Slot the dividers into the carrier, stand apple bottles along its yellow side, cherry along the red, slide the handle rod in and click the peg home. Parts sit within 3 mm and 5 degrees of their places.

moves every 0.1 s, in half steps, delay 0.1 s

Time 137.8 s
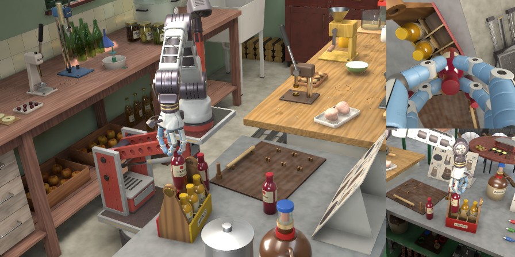C526 R462710632495600497438499579000t518493642i518504641m482516647r482482647e474627727

Rt500510495i500486492m500468482r500532483
Rt500503498i500495498m500477489r500523489
Rt500497501i500504502m500486494r500514494
R502498501t500491503i500512505m500495498r500505498
R503506504t500492503
R503512504t500501500i500499500m500486495r500514495
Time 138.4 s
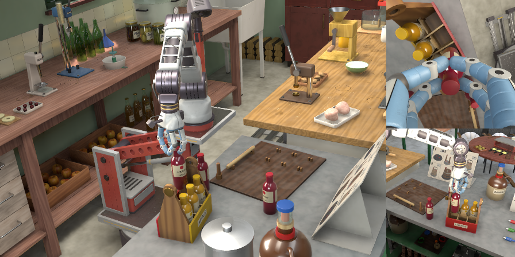C526 R462710632495600497438499579008t518487644i518511644m482517647r482481647e474627727

R503518504t500515494i500480490m500472486r500529487
R504522505t500524487i500468480m500460476r500540476
R504526505t500517490i500476484m500461476
R503530504t500509495i500487493m500469484r500530484
R503540504t500502499i500496499m500478490r500521491
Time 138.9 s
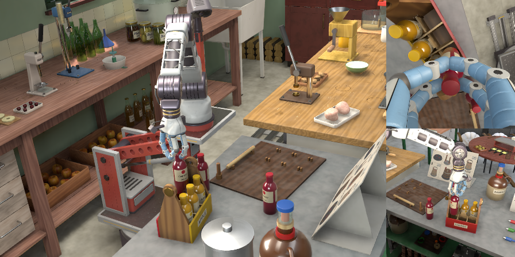C526 R463717633495600497438499579000t518494641i518504640m482516647r482483646e474627726

R502548501t500495502i500506503m500488495r500512496
R500554500t500491503i500512504m500495498r500505498
R500552500i500511504
R500548500t500506497i500492496m500479491r500521491
R500542500t500520490i500473485m500465481r500535481
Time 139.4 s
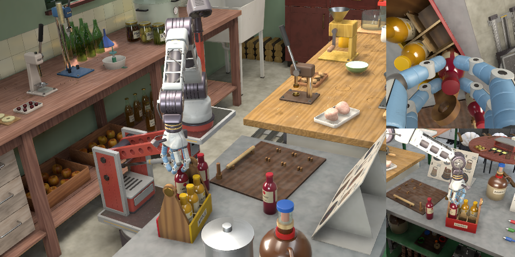C526 R463730633495600497438499579012t518486644i518514644m482518647r482481647e474630723

R499534502t500522488i500470481m500460476r500539476
R500526500t500515492i500479486m500462477r500538477
R500514500t500505497i500490494m500473486r500527486
Rt500489503i500510504m500494497r500507497
Rt500479505i500523507m500507500r500494500
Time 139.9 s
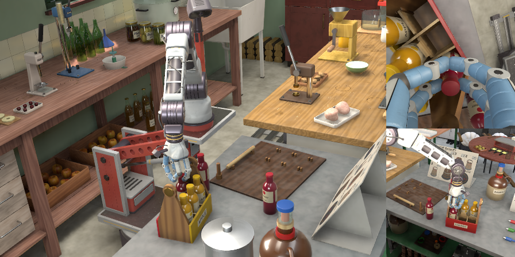C526 R463738633495600497438500579000t518494641i518504640m482516646r482483646e474632720

Rt500481504i500523506m500509500r500492500
Rt500489502i500515503m500509501r500492501
Rt500497501i500505501m500505501r500496501
R500496500t500500501m500501500r500499500
R500474500t500501500m500499500r500501500
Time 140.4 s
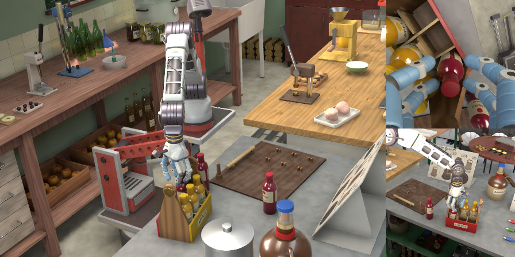C526 R463739634496600497438499579038t518473646i518527647m482526647r482474647e474632720

R500450500500498500500t500499500i500501500m500501500r500499500
R496424500496490498500t500499500
R493410496495480497500
R503404495493472496500r500499500
R521412491490468497500t500501500i500499500
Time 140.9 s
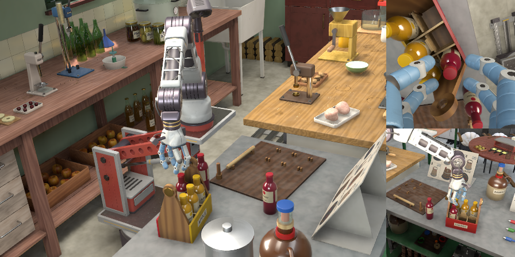C526 R462721633497600494430503572039t518472647i518528647m482526647r482474647e474627727

R546426490489468499500
R570446487489468499500
R589472486489468499500
R596488485489470499500
R601504488491472500500
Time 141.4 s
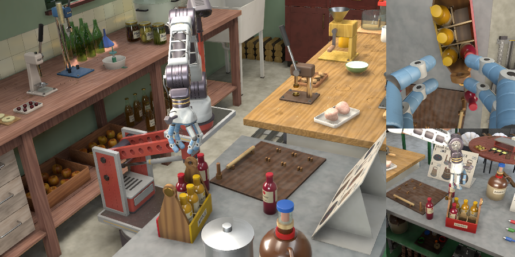C526 R479707629502599484412509547038t518473646i518527647m482526647r482473647e480623732

R600512489489472499500
R598522495487470500500
R592526501486468502500
R589526506487466502500
R588528508486466504500
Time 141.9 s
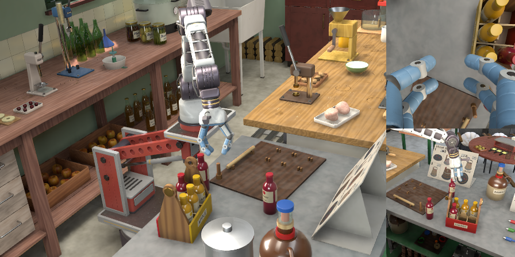C526 R503711627506597476403512523038t518473646i518527647m482526647r482473647e488622733

R587530510485468503500
R586534513485468503500
R580540515484468505500
R578546516484468505500
R573550516484468505500
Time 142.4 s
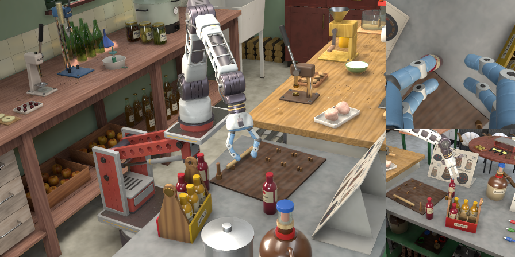C526 R529721630512593464401508487038t518473646i518527647m482526647r482473647e497622735

R567552515485468508500
R554544513487474507500
R538534509489482503500
R520518506495490502500
hold
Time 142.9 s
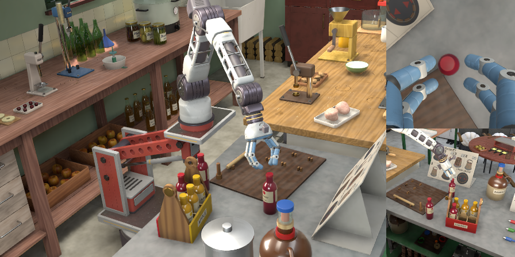C526 R544732633516589457407500464038t518473646i518527647m482526647r482473647e503624734

hold
hold
R500518500
R500538500
R500546500500502500500
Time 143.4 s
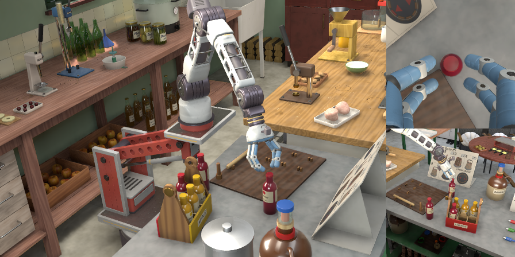C526 R544736634517589457407500464038t518473646i518527647m482526647r482473647e504626733

R499542502t500501500i500497500m500498500r500502500
R499534502t500505500i500494500m500495500r500505500
R500526500t500508500i500491500m500491500r500509500
R501514498t500510500i500490500m500489500r500511500
Rt500505500i500494500m500495500r500505500
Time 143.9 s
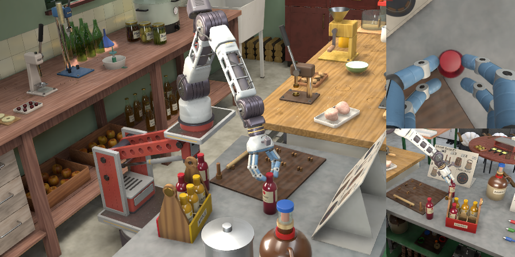C526 R544744634516589457406500465022t518481647i518519647m482518647r482481647e505628729

Rt500499500i500499499m500495500r500505500
R500500500t500510496i500484493m500487494r500513494
Rt500521491i500470485m500473486r500527486
R500492500t500528485i500460476m500467478r500533478
R500482500i500461478m500474484r500526484
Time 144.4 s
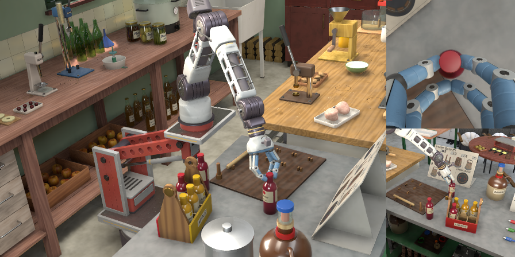C526 R544744634516589457406500465018t518483646i518517646m482505642r482495642e505628729

R494470499t500528485i500461477
R486456497
R474440498t500527486
R463432497498502499500
R448428495498504499500
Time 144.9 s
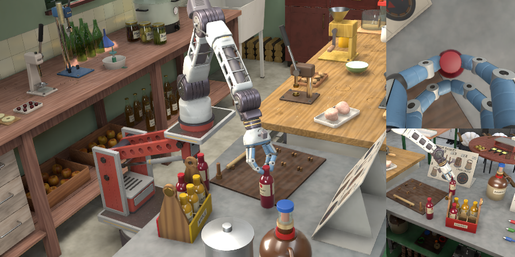C526 R539732633516589457406500465017t518484646i518517646m482505642r482495642e501624734

R438430493500504500500
R430428491500506500500
R428426491500506500500
R425426492500506500500
R423428491500506500500
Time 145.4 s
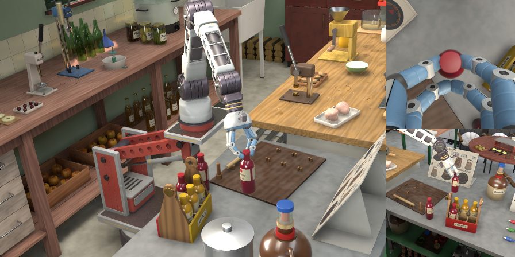C526 R522716631514589457405500469017t518484646i518517646m482505642r482495642e493619740

R421428490499508502500
R421430490497508501500
R420434489498510499500
R415438489500512500500
R413444488500512500500
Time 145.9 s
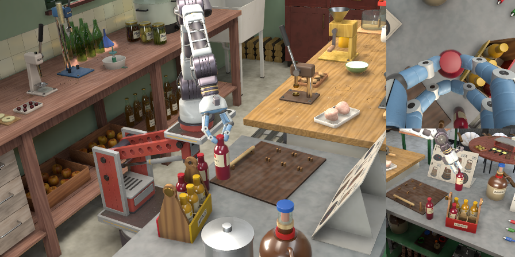C526 R501698628511589456403501477017t518484646i518517646m482505642r482495642e485615746

R412452488500512500500
R408462486499512502500
R409474484499512502500
R413494481497514501500
R418512480498514499500
